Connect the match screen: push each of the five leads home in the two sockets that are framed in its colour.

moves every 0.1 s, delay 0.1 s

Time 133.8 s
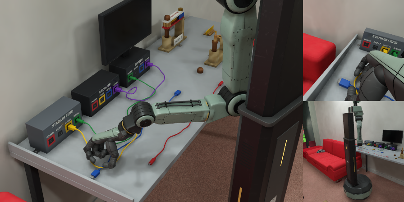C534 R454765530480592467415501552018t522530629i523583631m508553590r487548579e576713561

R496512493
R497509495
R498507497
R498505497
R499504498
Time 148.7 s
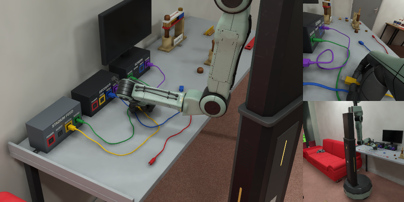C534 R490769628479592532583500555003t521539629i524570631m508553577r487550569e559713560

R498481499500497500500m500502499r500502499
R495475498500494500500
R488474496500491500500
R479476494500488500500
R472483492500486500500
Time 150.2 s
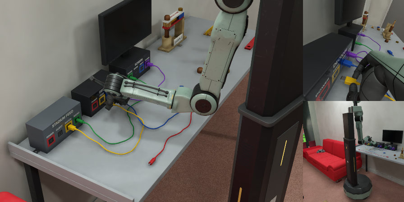C534 R461761624466592520552500585004t521539629i524570631m508554576r487552568e550712562

hold
R497499504502505499500
R493498507503509497500
R492498506502506498500
R494499504501502499500
R496499503
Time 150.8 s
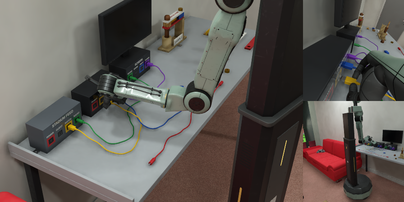C534 R458761626470592526559497581004t521539629i524570631m508554576r487552568e543711564

R497499502
R496499502
R496500502
R497500502
hold
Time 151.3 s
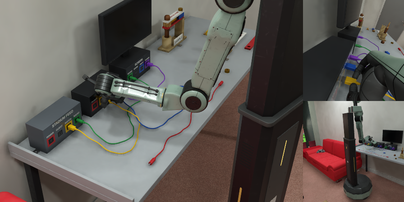C534 R457761628471592526559496580003t520539628i524570632m508554576r487552568e541710564

hold
hold
hold
hold
R498500500500501500500t505518491i504481489
Rt506526485i506474482m500499500r500499500
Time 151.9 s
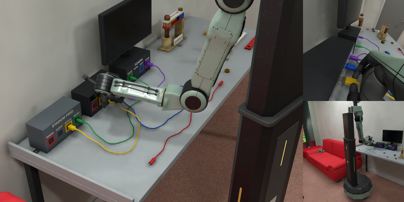C534 R457761628471592526560496580003t520539628i524570632m508554576r487552568e541710564

R497500500500501500500t506527484i506473481
R497500501500501500500t506528484
R496500501499501500500
R495500502499501501500
R494500503
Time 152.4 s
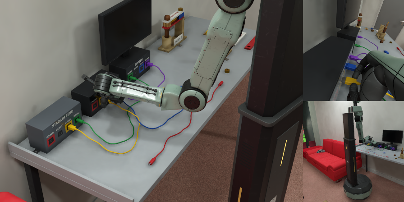C534 R456761627471592526562497579003t520540629i524570632m508554576r487551568e540710565

hold
R495500502500501500500
R494499503
R493500503500501500500
R493500503
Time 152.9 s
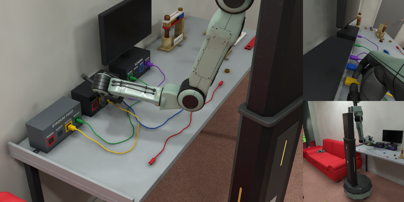C534 R455761628471592527563497578002t519540628i524570632m508554576r487551568e538709565

R493500504
R493500504499501500500
R493500504
R492501505
R491501505500500500500
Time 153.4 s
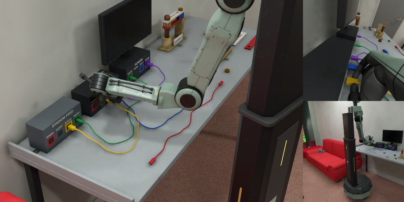C534 R455761628472592527565497576002t518540628i524570632m508554576r487551568e536709565

R490500506
hold
hold
hold
hold
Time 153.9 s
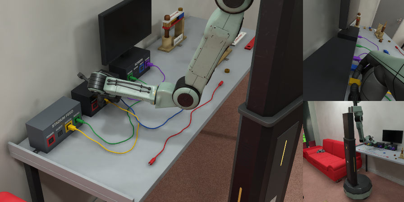C534 R453760629473592528565497576002t518540628i524570632m508554576r487551568e535708566

R497501501t506521489i504478486
R497500500t502508497i501492496
R498500500t500499500i499500500
R499500499i500501500
R503499497501496499500t500498500
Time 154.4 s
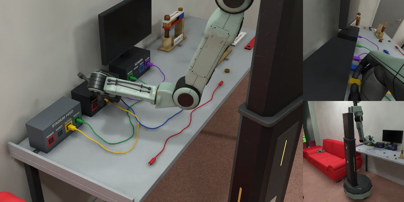C534 R453760629472592527565497576003t518540628i524571632m508554576r487551568e535708566

R508499495503492498500i500501500
R511500493504491498500t500497500i500502499
R511501493503492498500t502493501i499508498m500499504r500499503
R511502494502495498500t503493501i499509498m500499508r500498507
R510503495502497499500t503497500i499505499m500498509r500497508
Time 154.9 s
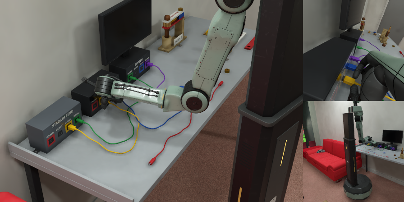C534 R457760626472592528554491584012t519534629i524577631m508553578r487550569e545711563

R506503497t503501500i500500499m500500507r500499507
Rt502503500i500498500m500500505r500500505
Rt501502500m500501504
Rr500500502
Ri500498500
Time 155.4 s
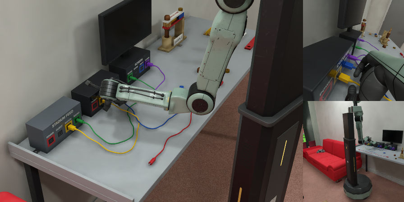C534 R459761625472591529552489585012t522534629i523579631m508552589r487549579e547712562

R499501499500499500500t500503500i501495500
R498503499t500504500i501495500
Ri501495500
Rt500503500i500495500
R499500500i500495500
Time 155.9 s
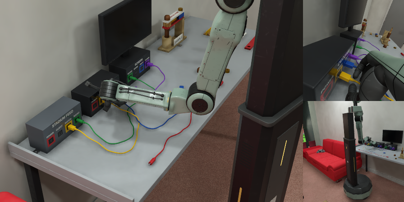C534 R459762625472591529552489585006t522538629i524573631m508553589r487549579e547711562

Rt500502500i500495500
Rt500502500i501495500
Rt500504500i501495500
Rt500505500i500500499
Rt500505500
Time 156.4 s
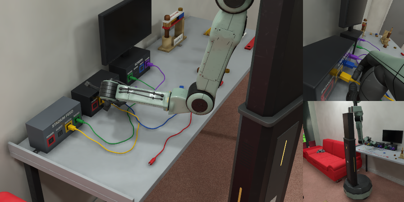C534 R459762625472591529552489585000t522543629i525566631m508553589r487549579e547711562

R499499501t500505500
R498498503t500503498i500497499
R497498504t501509494i502490495m500500497r500500497
R496499503t502512492i503486493m500499496
R495499502t503514492i503486492m500500496r500500496
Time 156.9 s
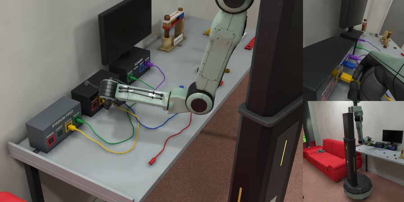C534 R459762626472592529552489585000t522546628i525566630m508553588r487549578e546711562

R493498503t503515491i502484491m500500496r500500497
R490499503t503517490i502482489m500500496r500500497
R490499503t504519489i504481489m500500496r500500497
R489498504m500500496r500501497
R488498505m500500496r500501497
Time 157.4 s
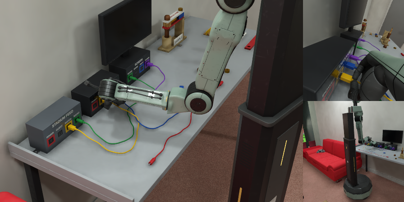C534 R458762626472592529552489585000t521547627i525566629m508552581r487549572e545711563

R487499506m500500496r500501497
R486499506
R489499504m500501498r500501497
hold
hold
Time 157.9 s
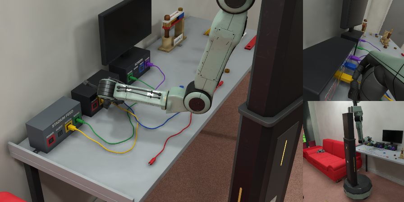C534 R457762627472591529552489585000t521547627i525566629m508553576r487551568e544711563

R488500505t505523485i505477485m500501500r500501500
R487501505t505524484i505476484
R487501506
R486501506
hold
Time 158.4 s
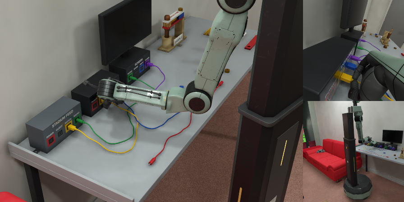C534 R457762627472591530553489584000t521548627i525565629m508554576r487552568e544711563

hold
R487501505t505521486i505479486m500500501
R489501504t503508495i502492494m500499506r500498505
R491501503t501493501i499507500m500498510r500497508
R494500501t501486503i498513501m500498510r500499507
R496499500t501485505i498514503m499500506r500499507
R499498500t500491501i498513503
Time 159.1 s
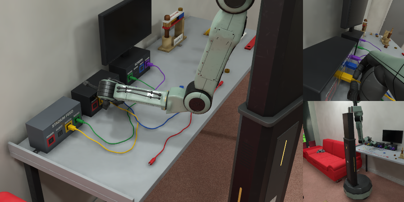C534 R457762626471591529552489585005t522538629i524572628m508552587r487549576e544711563

R502495499t500498499i499507502m500501502
R506491497i500499500m500500502r500500501
R509483494
R513478493t500501500
R521476497499504500500
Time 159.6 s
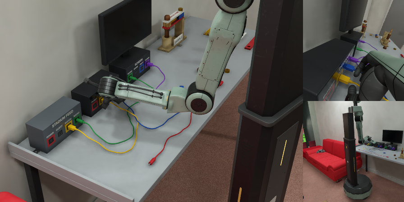C534 R460754624471591529552489585013t522534629i523580631m508552590r487548579e548712562

R529476504499508500500i500499500
R535478512500512501500
R540482518500515501500
R542486521499517501500
R543491522499518501500
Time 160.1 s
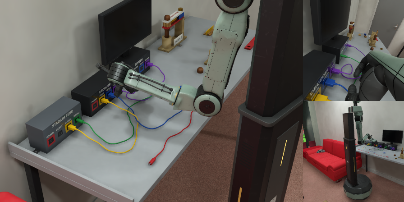C534 R478744629476591533568492573012t522534629i523579631m508552590r487549579e555713561

R543497523499518501500
R544503523499518501500
R545505523500518501500
R545506524500518501500
R545508523500518501500
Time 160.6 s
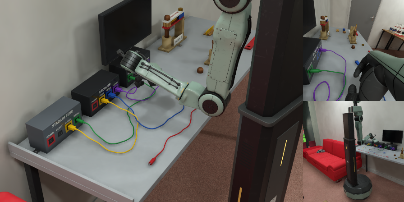C534 R502744642484591537588496547012t522534629i523579631m508552590r487549580e560713561

R544510523500518501500
R543514522500518501500
R541519521499518500500
R540523521499517500500
R537525520499516501500
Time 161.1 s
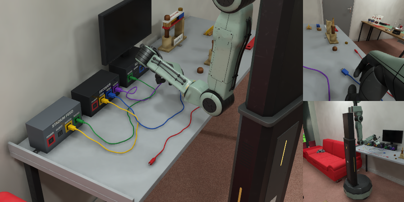C534 R526751654494592539599499516012t522534629i523579631m508552590r487549580e561713563

R530521516499513500500
R522515511500509500500
R512508506500505500500
hold
hold
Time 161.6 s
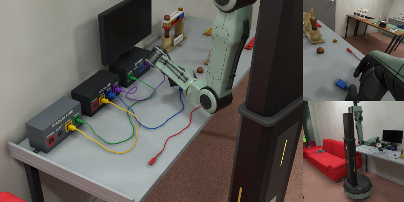C534 R539760660500592539600500499012t522534629i523579631m508552590r487549580e560713566

hold
R499502501501504500500t500497500i500502500
R498504503501507500500t500496500i500504500
R497508505500508500500t500496500
R497511507500508500500
